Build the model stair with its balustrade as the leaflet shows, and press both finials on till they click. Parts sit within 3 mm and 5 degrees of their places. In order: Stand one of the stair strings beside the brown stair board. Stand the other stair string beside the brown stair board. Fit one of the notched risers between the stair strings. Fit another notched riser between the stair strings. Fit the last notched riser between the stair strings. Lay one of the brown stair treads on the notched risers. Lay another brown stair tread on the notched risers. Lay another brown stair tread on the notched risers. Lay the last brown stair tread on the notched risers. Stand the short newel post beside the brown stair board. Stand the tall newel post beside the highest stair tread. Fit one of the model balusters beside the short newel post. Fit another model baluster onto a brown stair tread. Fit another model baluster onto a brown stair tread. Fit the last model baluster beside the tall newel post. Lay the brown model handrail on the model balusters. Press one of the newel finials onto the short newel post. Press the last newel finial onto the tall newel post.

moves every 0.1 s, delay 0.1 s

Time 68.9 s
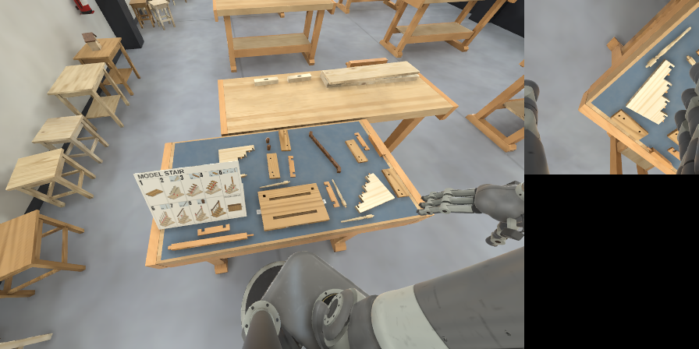C557 R652635296500600500422500562152t500408676i530590678m500590678r470590678e572525254

hold
Rt500498499i500503499m500503499r500503499
Rt500490494i500510495m500510495r500510495
Rt500481487i500520488m500520488r500520488
Rt500475482i500524484m500524484r500524484
Rt500479484i500520486m500520486r500520486
Rt500487489
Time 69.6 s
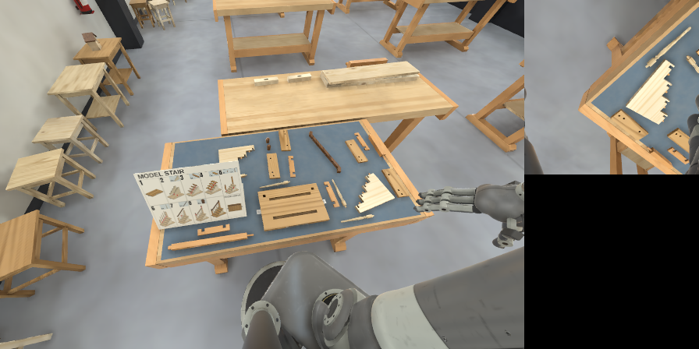C557 R652635296500600500422500562152t500389664i530611666m500611666r470611666e572525254

Ri500505496m500505496r500505496
hold
Rt500501501i500499500m500499500r500499500
R500502502500502500500t500510509i500490506m500490506r500490506
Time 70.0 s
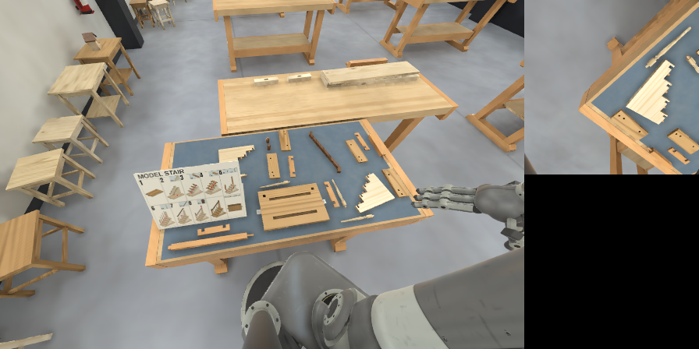C557 R652635296500600500422500562152t500381656i530619660m500619660r470619660e572525254

R500505505500505500500t500513511i500487509m500487509r500487509
R500510511500510500500t500513511i500488509m500488509r500488509
R500515517500515500500t500514510i500490507m500490507r500490507
R499522523500521500500t500507505i500492505m500492505r500492505
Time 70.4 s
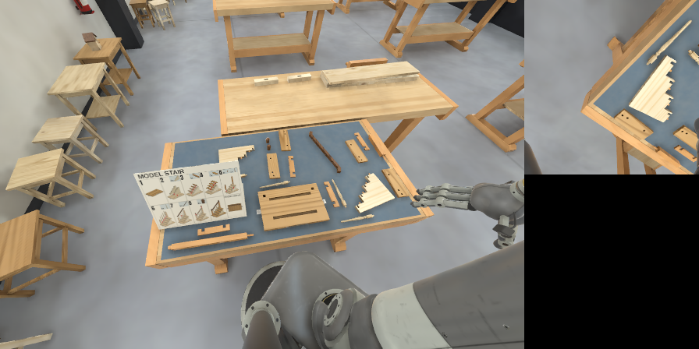C557 R652638299500600500430500571152t500392666i530606669m500606669r470606669e574526258

R499527529500526500500t500508505i500492505m500492505r500492505
R499530532501529500500t500504502i500497501m500497501r500497501
R499531533501530500500t500512506i500494503m500494503r500494503
R499531532501530499500t500504502i500498501m500498501r500498501
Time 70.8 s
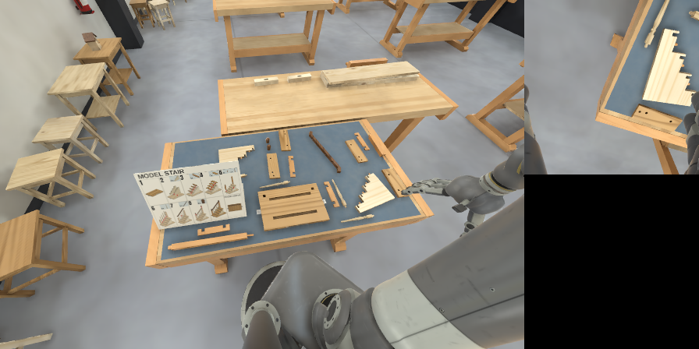C557 R651650312499600500464500593152t500400672i530598673m500598673r470598673e579532271

R499532533501531499500t500509505i500495503m500495503r500495503
R499531533501531499500t500514505i500492503m500492503r500492503
R499531533501530500500t500499500i500500501m500500501r500500501e501523536
R499532534501531500500t500492496i500503499m500503499r500503499
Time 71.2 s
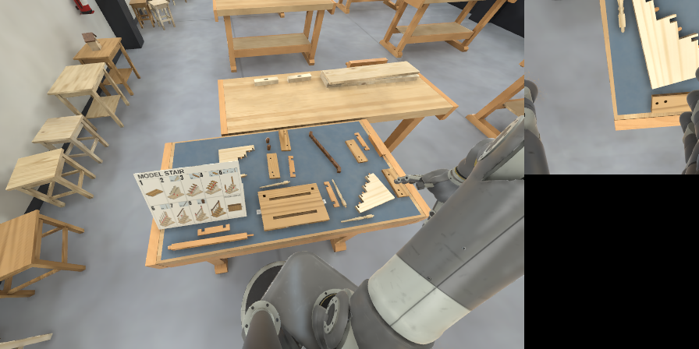C557 R651664327500600500511500599152t500412677i530592676m500592676r470592676e581541286

R499534537501533499500
R499534536501533499500
R499533534501532499500
R499532533501531499500
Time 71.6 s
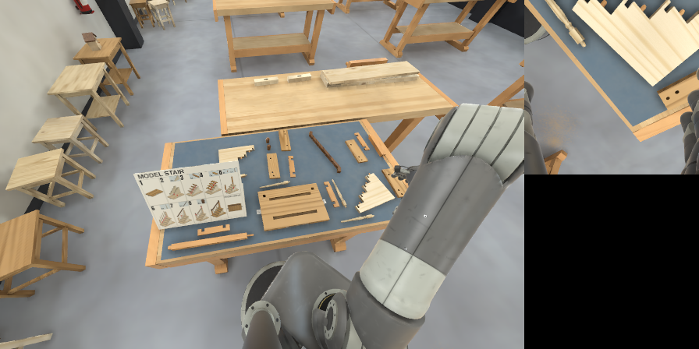C557 R651679342500600500558500582152t500402673i530596675m500596675r470596675e581555302

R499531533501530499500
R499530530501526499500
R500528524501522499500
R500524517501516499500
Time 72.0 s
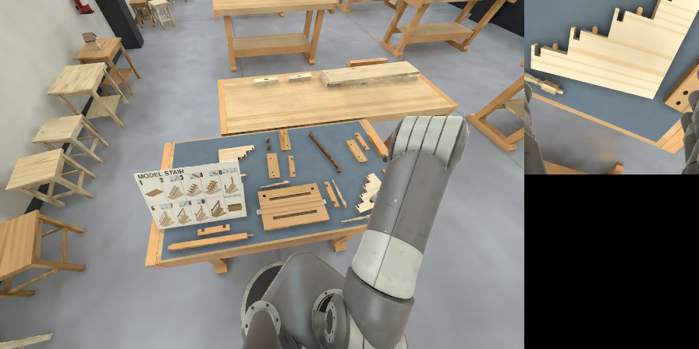C557 R650693356500600499587500550152t500401672i530597675m500596675r470596675e580571314

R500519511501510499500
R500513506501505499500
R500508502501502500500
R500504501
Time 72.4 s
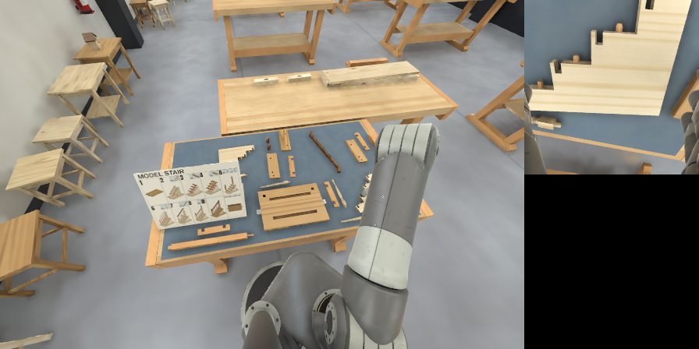C557 R650700360501600500593499537152t500401672i530597675m500596675r470596675e580576317

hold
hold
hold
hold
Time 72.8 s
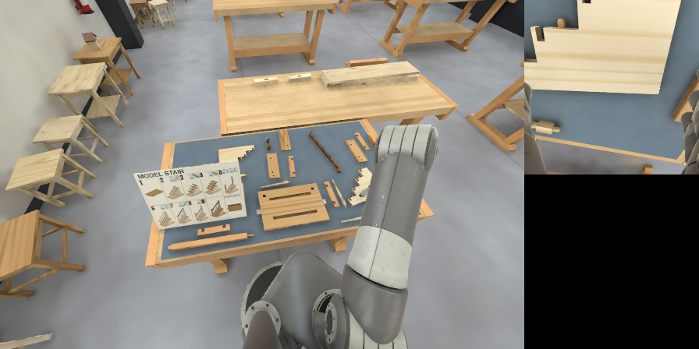C557 R650701360501600500593499537152t500401672i530597675m500596675r470596675e581576317

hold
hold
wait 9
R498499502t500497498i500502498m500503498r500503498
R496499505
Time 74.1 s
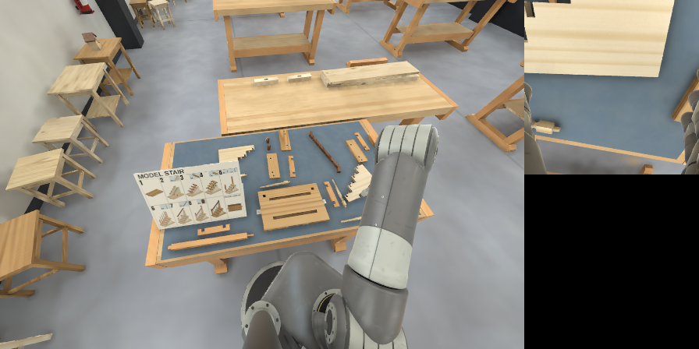C557 R650701361501600500593499537152t500401672i530597675m500597675r470597675e580576317

R492497511
R489497516500499499500e489503505
R486496521i500501500e487504506
R485497523500499500500e489506506
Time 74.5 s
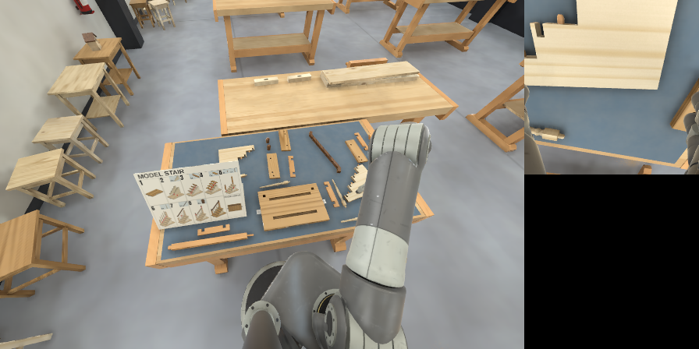C557 R645700367502600500593498538152t500399671i530599673m500599673r470599673e576578319

R487499520e492507505
R490502515e494507504
R493505511
R495507507
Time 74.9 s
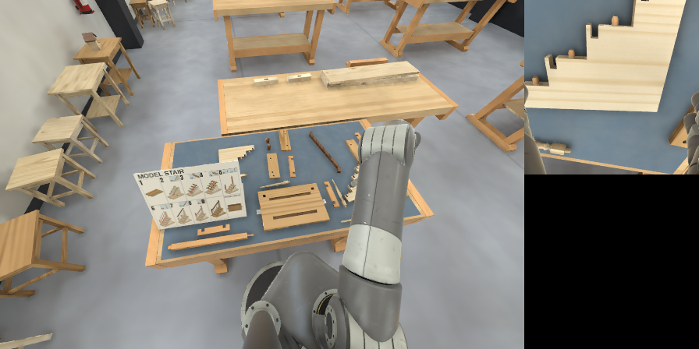C557 R641700375502600500592499538152t500398670i530599673m500599673r470599673e574581321

R498507503501499500500
R500505501
hold
hold
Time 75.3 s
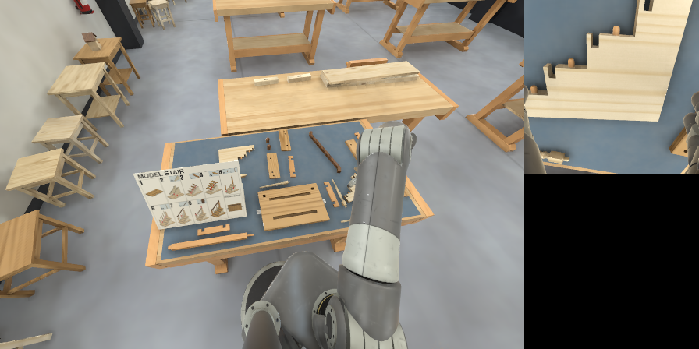C557 R640703376502600501592498539152t500398670i530599673m500599673r470599673e574582321

hold
R499504500500501500500
R499509500
R499515501
R500517501
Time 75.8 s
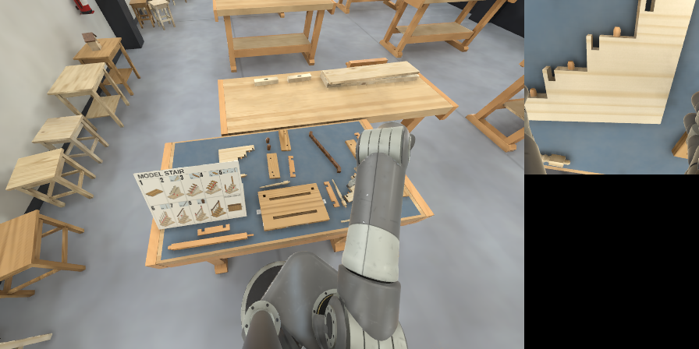C557 R640705376501600501592498538152t500398670i530599673m500599673r470599673e574584322

R500517500
R500514500500501500500
R500509500
R500505500
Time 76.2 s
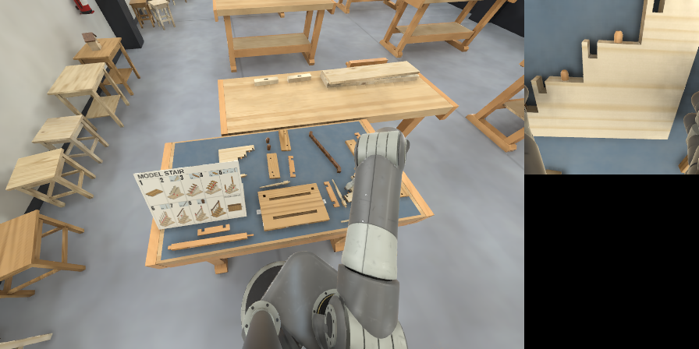C557 R640712376501600500593499537152t500398670i530599673m500599673r470599673e575589323

R500502500
hold
hold
Rt500504503i500495503m500495503r500495503
hold
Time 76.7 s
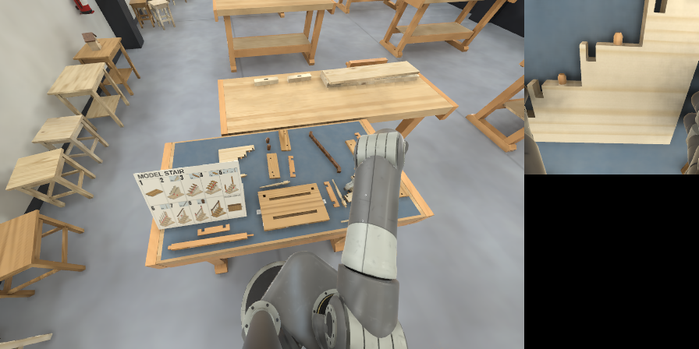C557 R640713376501600500593499537152t500398671i530598674m500599673r470599673e576589323

Rt500506503i500495503m500495503r500495503
Rt500508505i500495503m500495503r500495503
Rt500507504i500495503m500495503r500495503
R500502500i500494502m500495502r500495502
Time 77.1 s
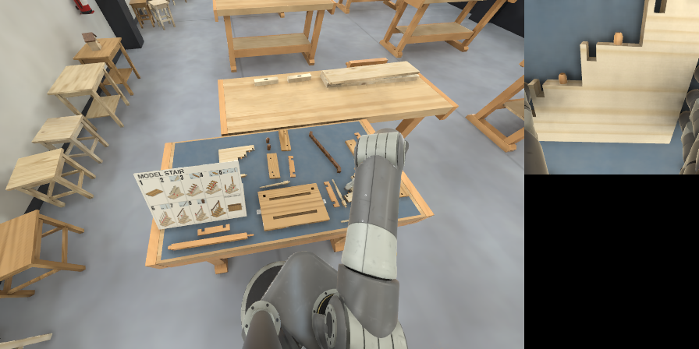C557 R640713376501600500593499537152t500402673i530593677m500593677r470593677e576589323

Rt500502500i500493501m500494501r500494501
Rm500494501r500494501
R500502499i500501500m500494501r500501500
Rm500493501
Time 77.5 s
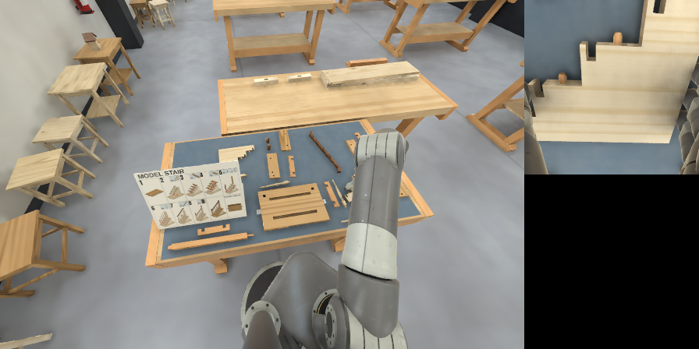C557 R640713376502600501593498537152t500401672i530589677m500589677r470590677e575589323

Rt500508504i500494502m500496502r500495502
Rt500520508i500485504m500491503r500486504
R500502500t500532511i500479505m500484505r500479505
Rt500537511i500481505m500481505r500480505
Rt500538511i500480504m500480504r500480504
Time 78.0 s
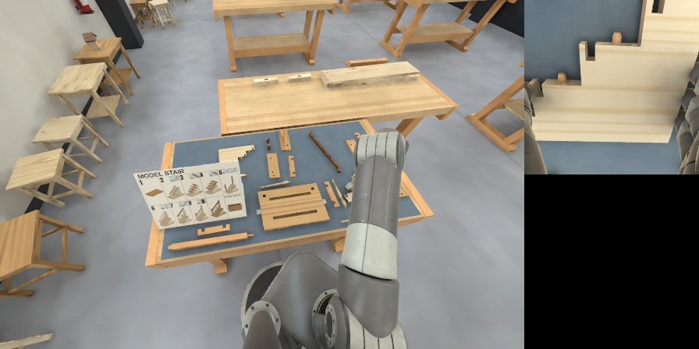C557 R640713376501600501593498537152t500403673i530586678m500587678r470587678e576589323

hold
Rt500538511
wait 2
R500496500
R499490499
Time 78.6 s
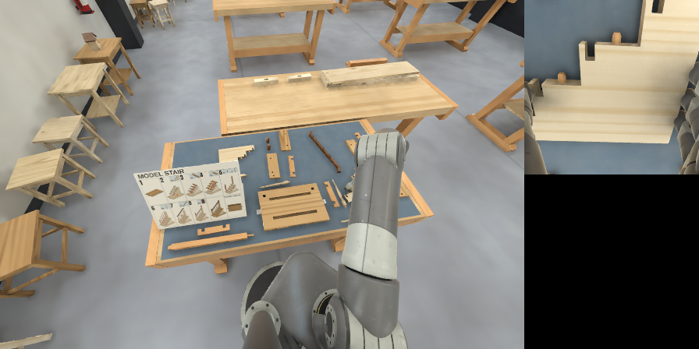C557 R640712376501600500593499537152t500403674i530586678m500586678r470586678e576588323

R499478499
R500467500
R500461500
R500463500
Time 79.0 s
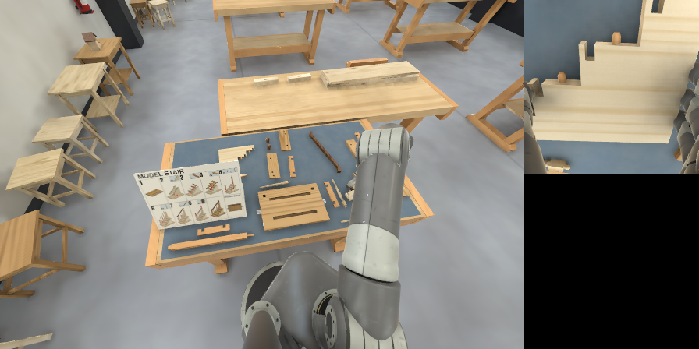C557 R639702376502600501593498537152t500403673i530586678m500586678r470586678e573580321

R500472500
R500482500
R500492500
hold
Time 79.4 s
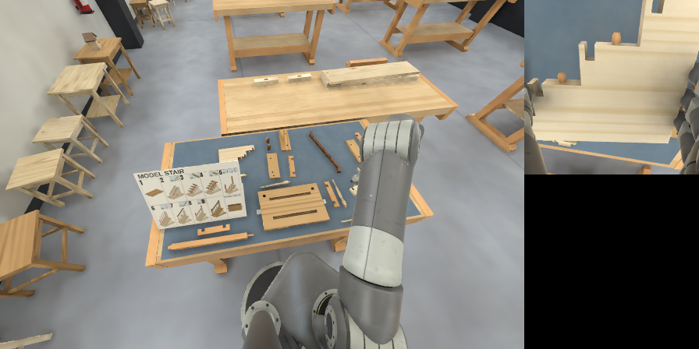C557 R639691376502600501593498537152t500403673i530586678m500586678r470586678e572575319

R500499500
hold
hold
hold
B496500502
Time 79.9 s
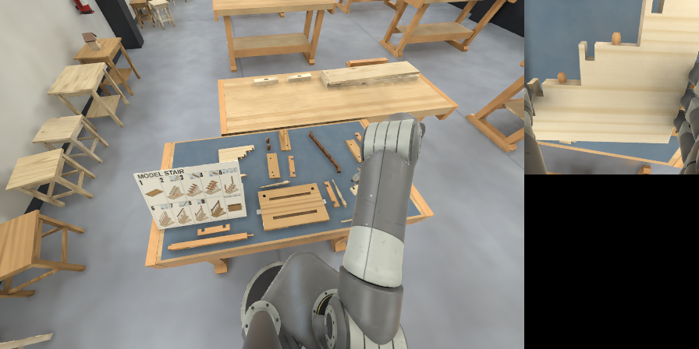C557 R639691376502600501593498537152t500403673i530586678m500586678r470586678e572575319

B486500508
B472500517
B459499525
R497498499 B449499531
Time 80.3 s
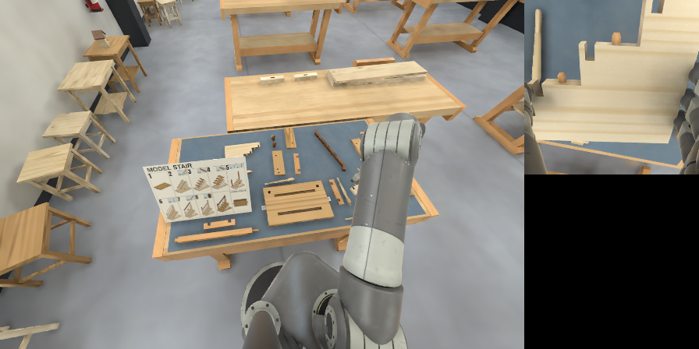C557 R639691376501600500593499537152t500403673i530586678m500586678r470586678e572575318

B444498532
B443498533
R500499500500499500500 B446498531
B453499526
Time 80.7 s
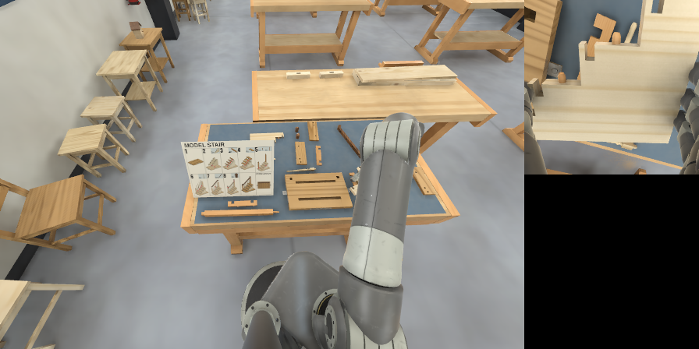C557 R639691376502600500593498538152t500403673i530586678m500586678r470586678e573575319

R501500500 B464499520
B478500513
R502501501
hold
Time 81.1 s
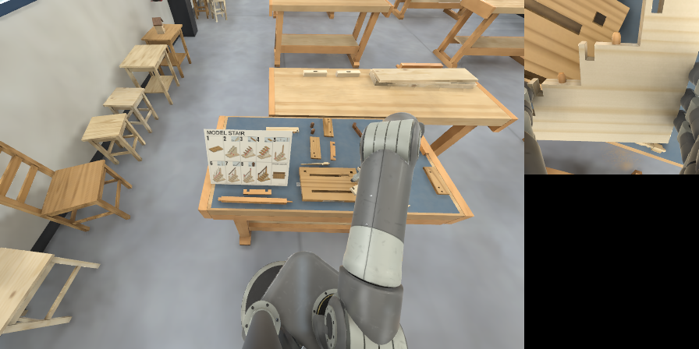C557 R640690376502600501592498538152t500403673i530586678m500586678r470586678e573575319

hold
hold
hold
R500499500
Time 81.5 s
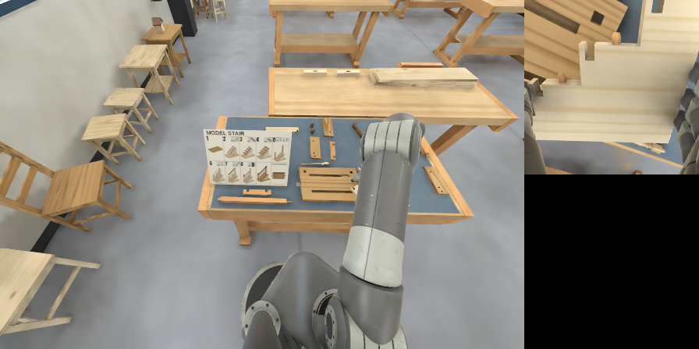C557 R640691376501600500592498538152t500403673i530586678m500586678r470586678e573575319

hold
Rt500537511m500480505
hold
hold
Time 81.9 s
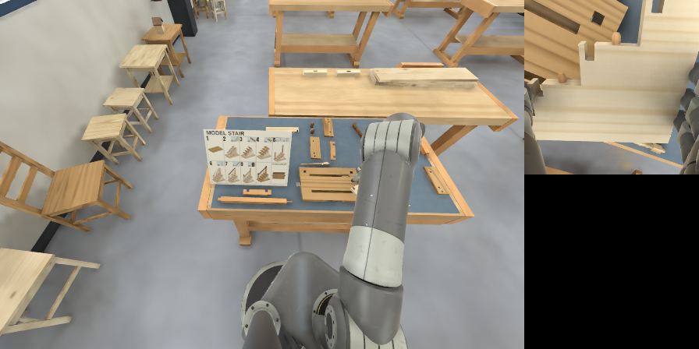C557 R639691376501600500592499538152t500403673i530585678m500586678r470586678e572575319

R499499500502500501500
R497499499505500502500
R496498499509500504500
R494498499513500506500
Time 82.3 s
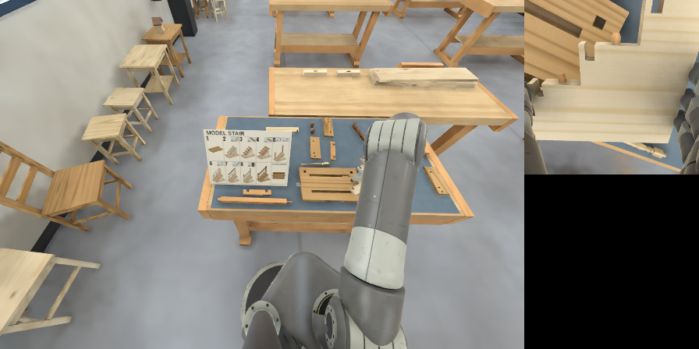C557 R638691376498600508592499538152t500403673i530585678m500586678r470586678e574571316

R492497499518500508500
R489496498522500509500
R489496498523500510500
R489497499523501510500
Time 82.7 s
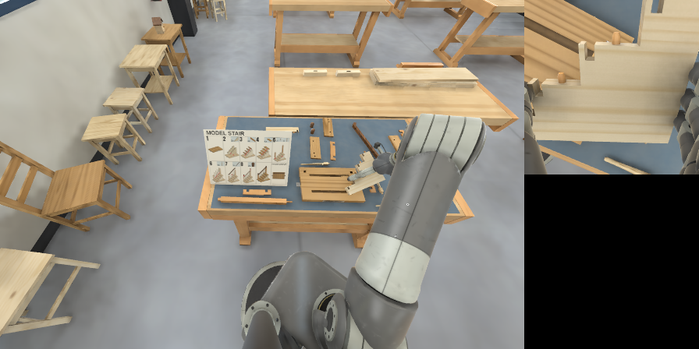C557 R633689377486592537592499538152t500403673i530585678m500586678r470586678e586560304

R488497500524501510500e541492469
R488497499524501511500
R488497499524502511500
R488498500525503510500
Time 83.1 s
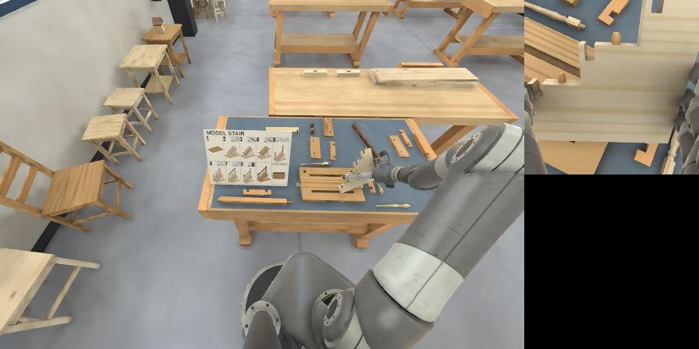C557 R628688377475570566593500536152t500403673i530585678m500586678r470586678e603559292

R487498501526504510500
R486499501527506510500
R486499501527507509500
R486498501526507508500
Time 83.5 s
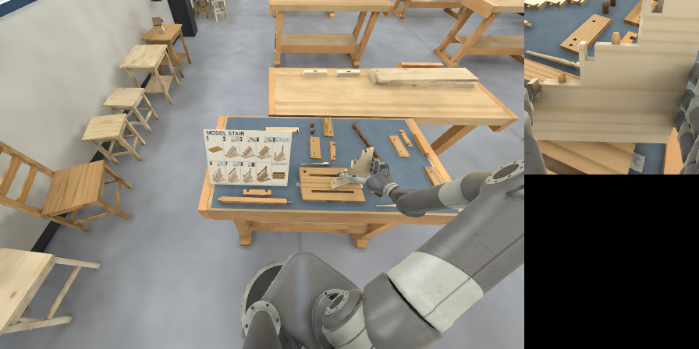C557 R621687378474536589596499528152t500403673i530585678m500586678r470586678e620570284

R483497502523509507500
R479497502521511506500
R475497504517512504500
R473499504512513503500
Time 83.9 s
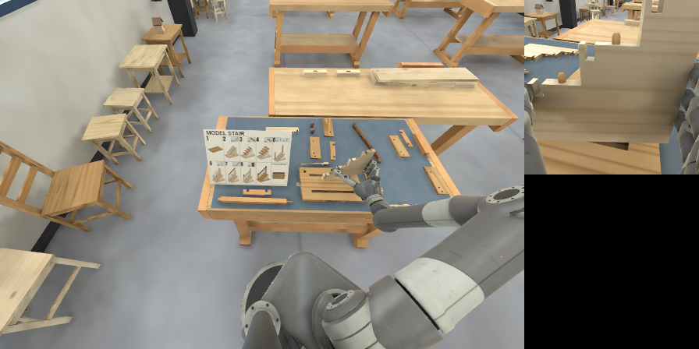C557 R613685380487506599599500513152t500403673i530585678m500586678r470586678e630587281

R475504504507512502500
R479509503503510501500
R486513502501507501500
R493515501
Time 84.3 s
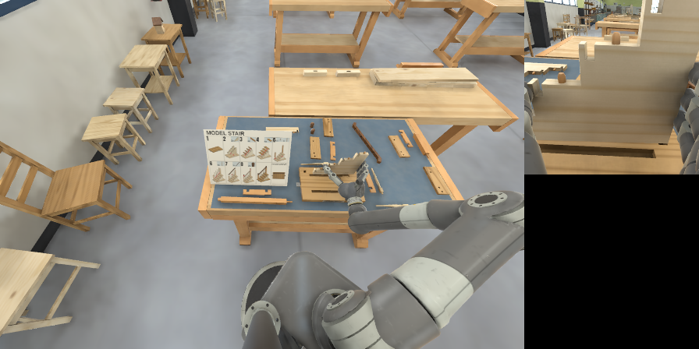C557 R605688381503500600600501497152t500403673i530585678m500586678r470586678e632598285

R497512500
R499508499500500500500
hold
hold
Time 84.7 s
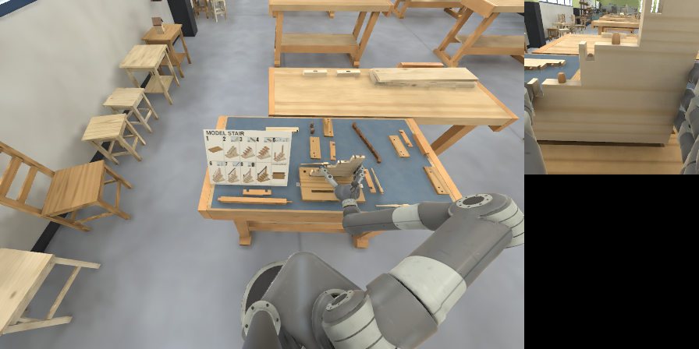C557 R604692381503500600600501497152t500403673i530585678m500586678r470586678e632602286

hold
R501500500
R500500500
R499499501
R498499502
R498499503498500500500
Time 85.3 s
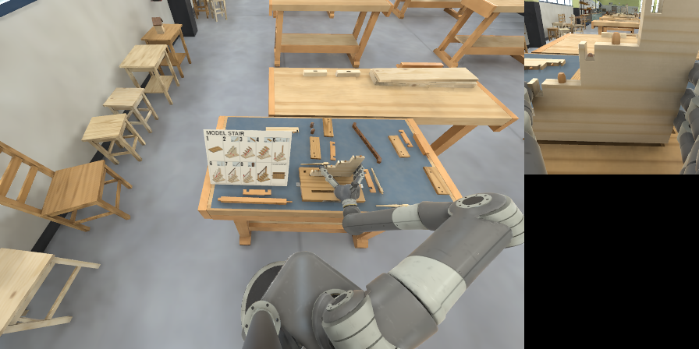C557 R604692381503500600600501497152t500403673i530585678m500586678r470586678e632602286

R499500502496500501500
R499500502494500502500
R499500502494500502500
R500501501
